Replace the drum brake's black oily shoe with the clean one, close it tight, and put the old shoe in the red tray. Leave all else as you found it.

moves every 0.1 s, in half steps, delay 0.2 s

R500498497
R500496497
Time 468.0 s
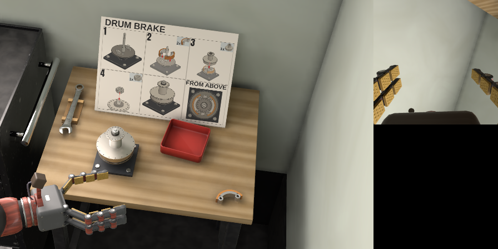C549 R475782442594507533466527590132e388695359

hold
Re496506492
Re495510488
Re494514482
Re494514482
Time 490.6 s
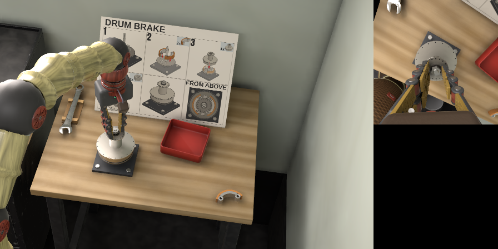C549 R467829531499600500598501520025e429716443

R500496497500616500500
R500496497500616500500
R501498498500616500500
R503496497502616501500
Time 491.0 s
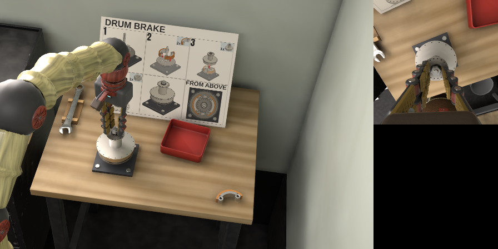C549 R467829531500600499578500438025e429716443

R501496496502616501500
R500496497500616500500
R500496497500616500500
R501496498500616500500
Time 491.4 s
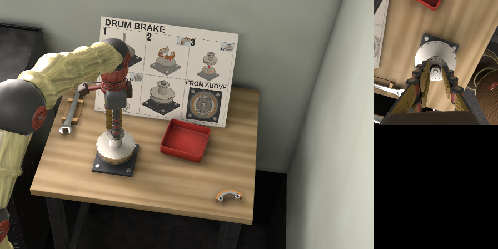C549 R467829530500600500514500401025e429716443

R501496498502616501500
R500498497502616501500
R501496496500616500500
R500496497500608500487
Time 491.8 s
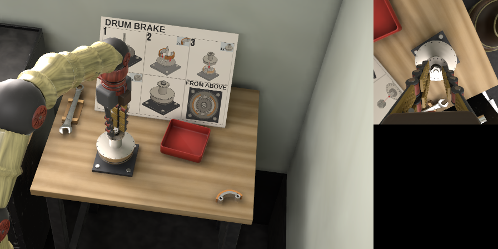C549 R467829531500600500433500426025e429716443

R501496498500566500500
R500498497500524500500
hold
R500496497
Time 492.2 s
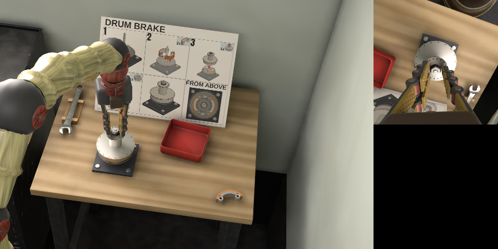C549 R467829531500600499402500480024e429716443

hold
hold
R500496497502500501493
hold
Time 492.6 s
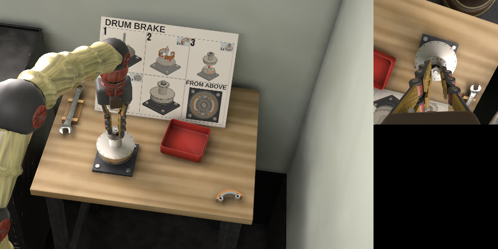C549 R467829531500600499402500480017e429716443

hold
R500496497500450500504
R500496497500402500500
R500496497500386500500
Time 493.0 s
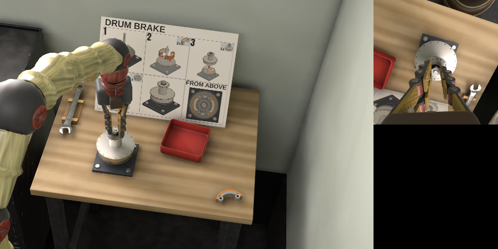C549 R467829531500600500406500466017e429716443

R500496497500386500500
R500496497500384500500
R500496497500384500500
R500496497500384500500
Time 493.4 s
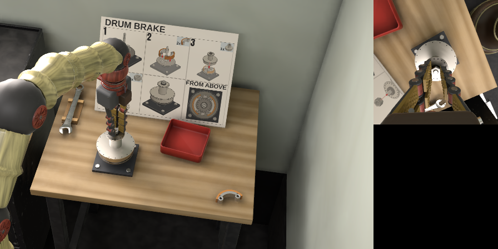C549 R467829531500600500465499406017e429716443

R500496497500384500500
R500496497500384500500
R500496497500384500500
R500496497500384500500
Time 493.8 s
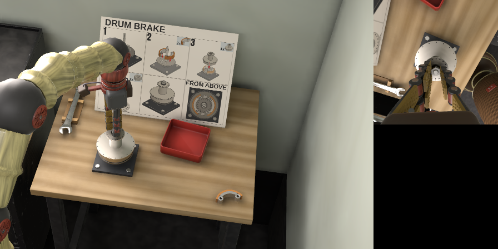C549 R467829531500600499539500408017e429716443

R500496497500384500500
R500496497500384500500
R500496497500384500500
R500496497500384500500
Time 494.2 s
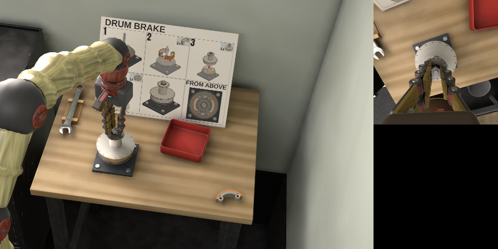C549 R467829531500600499598500482017e429716443

R500496497502384501500
R500496497500384500500
R500496497500384500500
R500496497500384500500
